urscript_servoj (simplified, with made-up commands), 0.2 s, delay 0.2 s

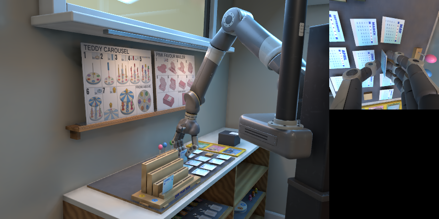R joints -12 47 8 107 -11 21 -22, 588 188 68, 13 10 -99, 77 62 16, 10, tips 0 -21 176, 30 13 178, 0 12 178, -30 14 178. Torso joints 801. Base. Camera -671 697 478, 94 -30 -14, -30 -95 3
servoj([-0.2036, 0.8159, 0.1314, 1.8667, -0.1965, 0.3642, -0.3902])
rq_move(239)
set_thumb([0.000, -0.021, 0.176])
set_index([0.030, 0.013, 0.178])
set_middle([0.000, 0.012, 0.178])
set_ring([-0.030, 0.014, 0.178])
set_torso([0.801])
set_base([0.000, 0.000, 0.0000])

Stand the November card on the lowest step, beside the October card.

servoj([-0.1971, 0.7956, 0.1334, 1.8841, -0.1984, 0.3721, -0.3949])
rq_move(255)
set_thumb([0.000, -0.014, 0.176])
set_index([0.030, 0.007, 0.178])
set_middle([0.000, 0.006, 0.178])
set_ring([-0.030, 0.007, 0.178])
set_base([0.000, 0.000, 0.0001])
